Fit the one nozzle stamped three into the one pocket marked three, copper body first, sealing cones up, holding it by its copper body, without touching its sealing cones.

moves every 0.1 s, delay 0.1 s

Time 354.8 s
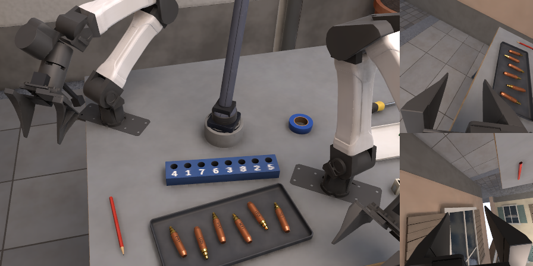C543 R415657409479555419597500475075 L563660335433565462445492583075

hold
R504502497500498500500
R511506493501495499495
R520505485501491499500
R530501476501486499495
R537499471502482499500
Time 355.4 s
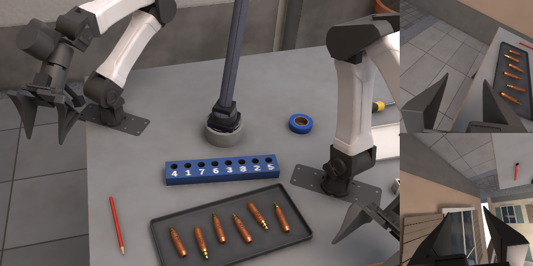C543 R419657407486556418598500482065 L563660335433565462445492583075

R542498469504481499495
R545496466505480499500
R548493462505480500495
R551494457505481500500
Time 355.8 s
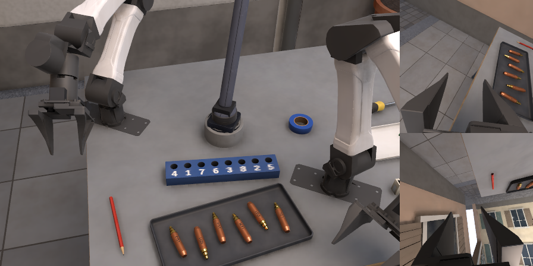C543 R432660400505562421600497503060 L563660335433565462445492583075

R555498454506482501494
R558498452505483502500
R560497450504485502495
R560497450502488502500
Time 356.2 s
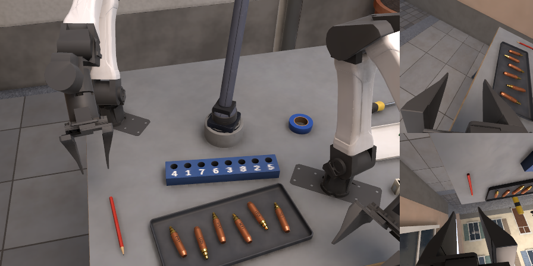C543 R449662390523570432596494527049 L563660335433565462445492583075

R561499450500490503495
R562502450499492503500
R562507451499495503500
R558511454498498503500
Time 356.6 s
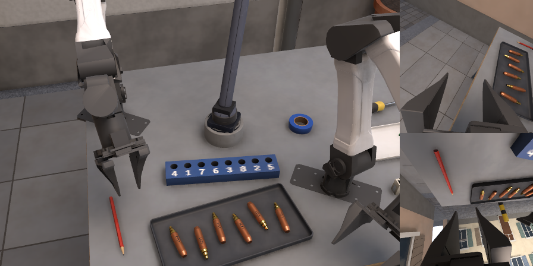C543 R470664375532574441590496543039 L563660335433565462445492583075

R552514458
R541516466497504502500
R530515473497506502500
R519511480
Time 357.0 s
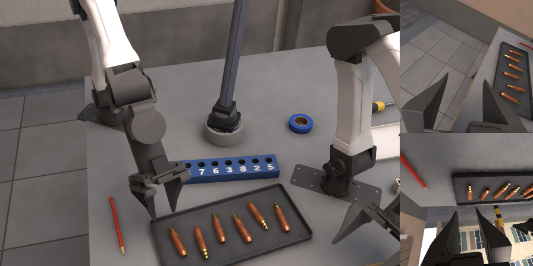C543 R484669366532576443589498546039 L563660335433565462445492583075

R511506484497506501500
hold
hold
hold
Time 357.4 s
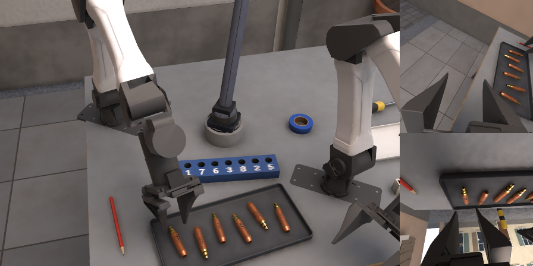C543 R488673363527577442591500542039 L563660335433565462445492583075

hold
hold
R505497492497501498500
R504499493496503495500
R503502495494504491500
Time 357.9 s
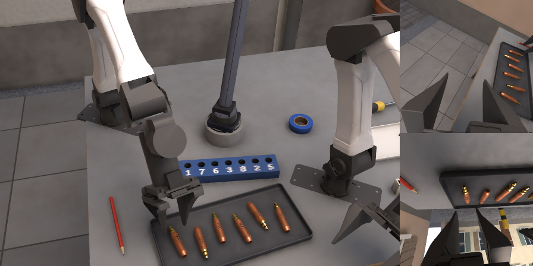C543 R488673363527576441591500541039 L563660335433565462445492583075

R501513497495505489500
R500524501497505490500
R501522499
R503515493
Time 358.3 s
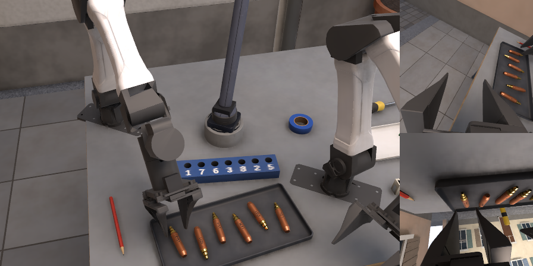C543 R488677364529574439592496538039 L563660335433565462445492583075

R504511491
R503512493498501496500
hold
R500510498
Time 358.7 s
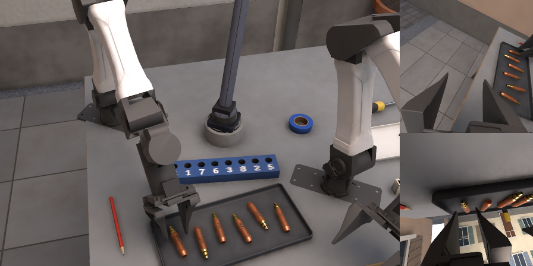C543 R488680362531570436593493537039 L563660335433565462445492583075

hold
hold
hold
hold
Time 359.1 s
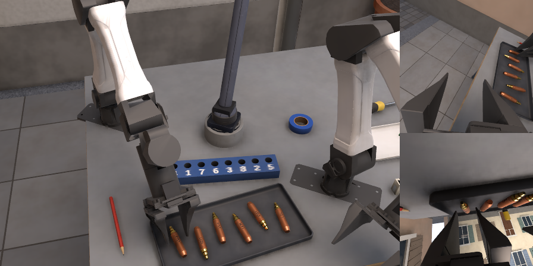C543 R489680361531569435593493537039 L563660335433565462445492583075

hold
R498511501
R498513501
R498514501
R498513501
R498511501
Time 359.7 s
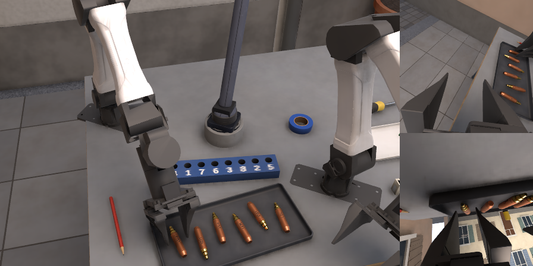C543 R488682361531570435593493537039 L563660335433565462445492583075

hold
hold
R498508501501501499473
hold
hold
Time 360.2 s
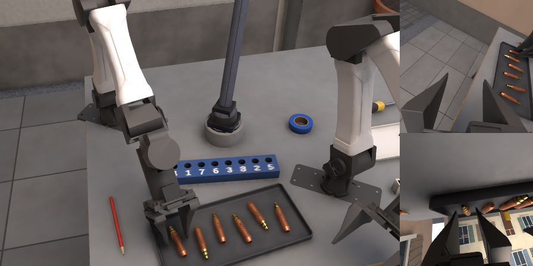C543 R488682361531569435593493537033 L563660335433565462445492583075

hold
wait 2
R502493503504502499500
R505481504507504498500
R507478508514507497500
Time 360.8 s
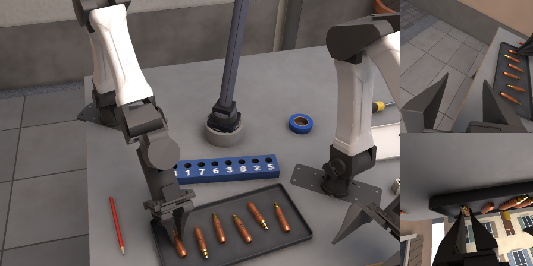C543 R489682361531570436593492536015 L563660335433565462445492583075

R509478511520509497500
R510478515523512496500
R511482522528513496500
R512488532532514497500
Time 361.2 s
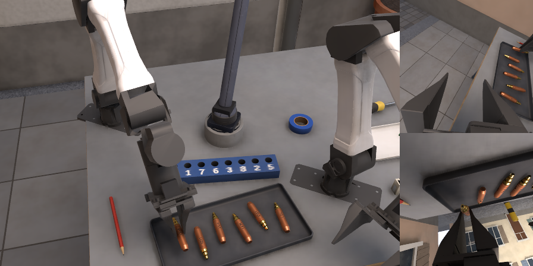C543 R491673361529576442595485528015 L563660335433565462445492583075

R513492540535514498500
R514492546535515498500
R515490547535515498500
R516489547534515497500
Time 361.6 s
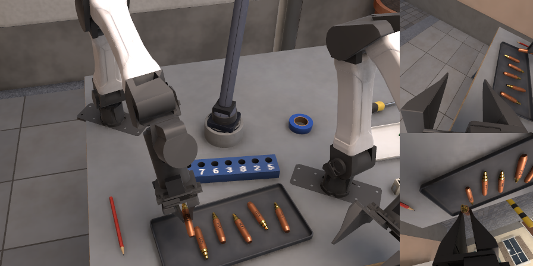C543 R495669367526587459597477512015 L563660335433565462445492583075

R517488545533516497500
R518488546533516497500
R519488547533516497500
R520488547533516497500
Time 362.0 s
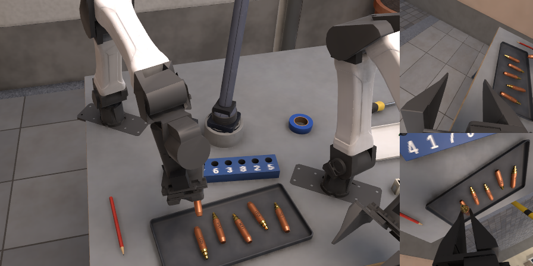C543 R500665376525595479596473493015 L563660335433565462445492583075

R521489547532516497500
R521489546532516497500
R522489545532516496500
R521490543532516497500
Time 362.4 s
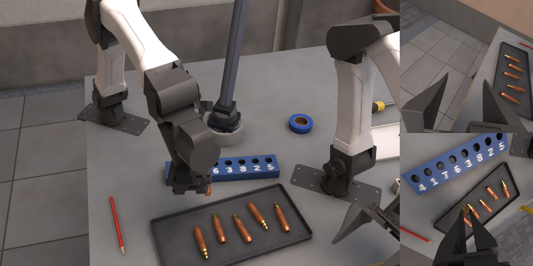C543 R505662389527596503592475471015 L563660335433565462445492583075

R521492542532516497500
R521494541532516497500
R522495539532516497500
R521496536532516496500
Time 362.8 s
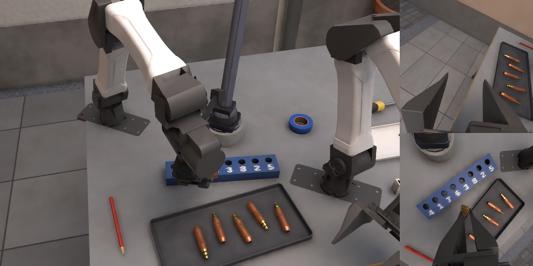C543 R509660397530593521588481456015 L563660335433565462445492583075

R520499534532516496500
R518502528531517496500
R518504521530517495500
R516504516527516495500
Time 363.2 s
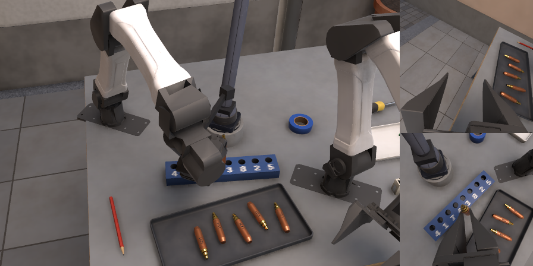C543 R513660405537584538580491441015 L563660335433565462445492583075

R514504512525515495500
R512504509521512495500
R510504507516510495500
R509504505512507496500
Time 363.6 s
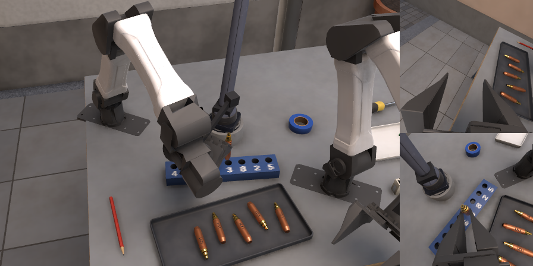C543 R516662409544575550573502432015 L563660335433565462445492583075

R508504504
R507503503
hold
hold
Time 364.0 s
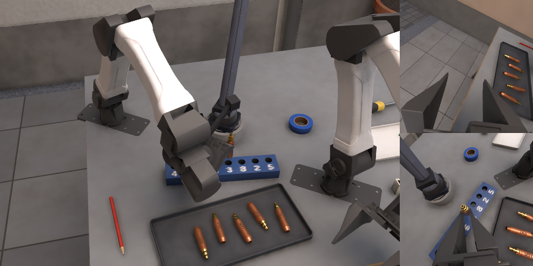C543 R517663410547571552571505430015 L563660335433565462445492583075

hold
R504501501
hold
R503502502
R501505502504501498500
R500508503505501497500
R499510504
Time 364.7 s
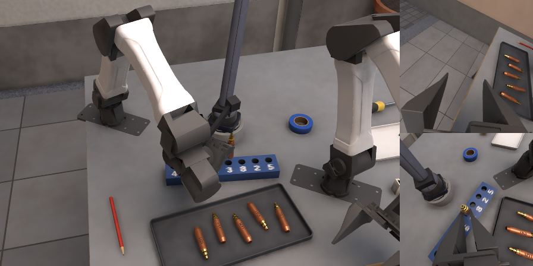C543 R518663410548571552571505429015 L563660335433565462445492583075

R500511504
R501509503504500497500
hold
R503504500
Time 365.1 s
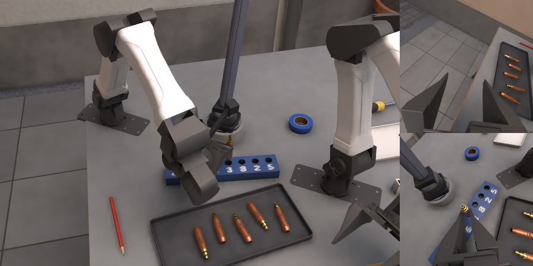C543 R517666411548570554571506429015 L563660335433565462445492583075

hold
R502502500503501497500
hold
hold
R501504500
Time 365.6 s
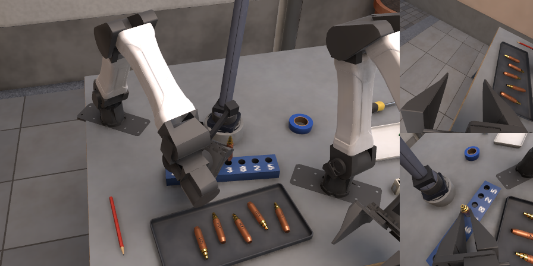C543 R517666411548569554571506430015 L563660335433565462445492583075

R501506500
R501508500
R500510500
R500511500
R500512500
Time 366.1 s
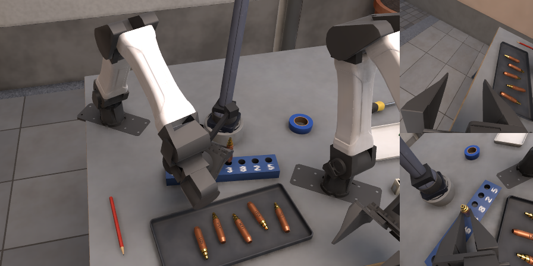C543 R517668411548569554571506430015 L563660335433565462445492583075

R500513500
R501514500
R501514499
R501514499
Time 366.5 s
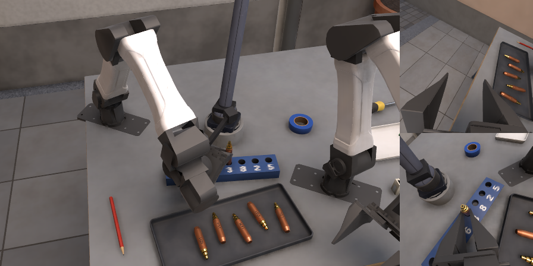C543 R517671411548569555571506430015 L563660335433565462445492583075

R501513498
R501511499
hold
hold
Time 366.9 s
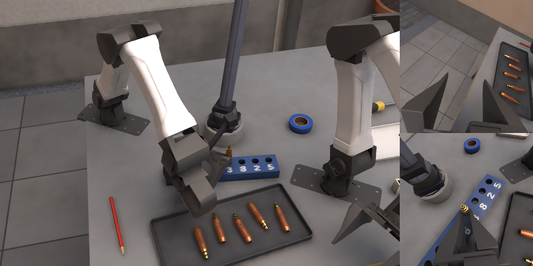C543 R517674411548569555571506430015 L563660335433565462445492583075

hold
R501503499502501497523
R501500499
R502489499501501497500
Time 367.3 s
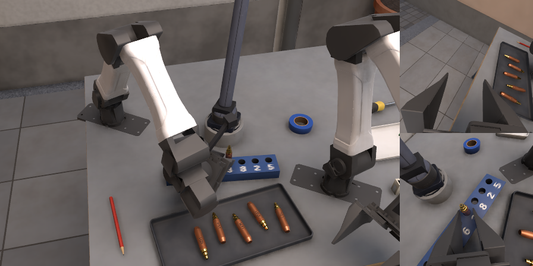C543 R517674411549568555571506430038 L563660335433565462445492583075

R502478499499501497500
R502467499
R502457498
R502444498
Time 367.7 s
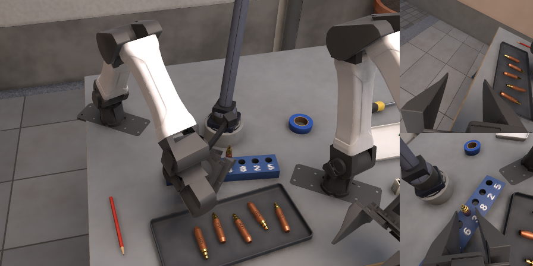C543 R517672411549568555571506430038 L563660335433565462445492583075

R501438499499501497508
R500438502
R499441504501501498507
R499450503501501498500
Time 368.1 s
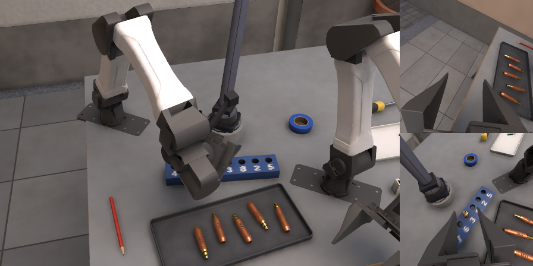C543 R518658410550569552571502430053 L563660335433565462445492583075

R499459502500500498500
R500469502
R500478502500500498500
R499485502
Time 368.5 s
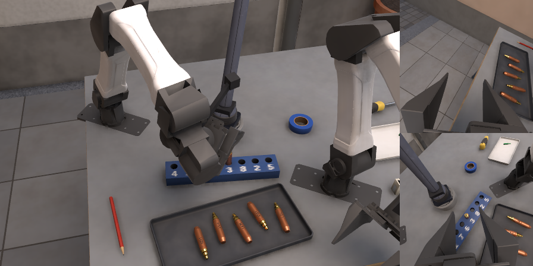C543 R518648410550569552571502430053 L563660335433565462445492583075

R499488502
hold
hold
hold
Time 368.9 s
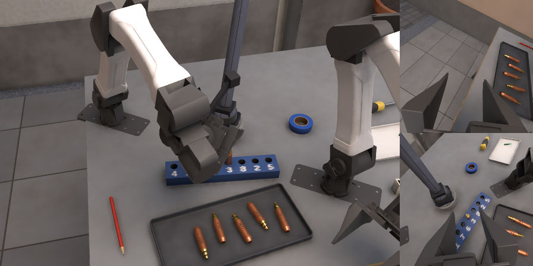C543 R518648410550568553571503430053 L563660335433565462445492583075

hold
hold
hold
hold
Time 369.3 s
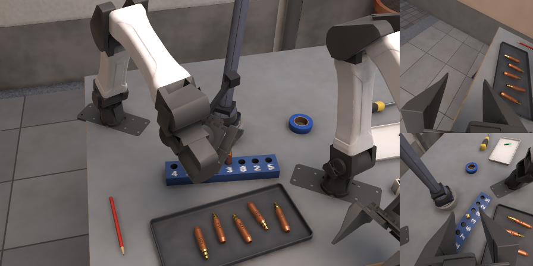C543 R518648410550568553571503430053 L563660335433565462445492583075

hold
hold
hold
hold
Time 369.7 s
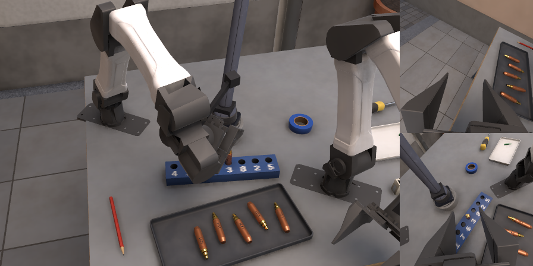C543 R518648410550568553571503430053 L563660335433565462445492583075

done
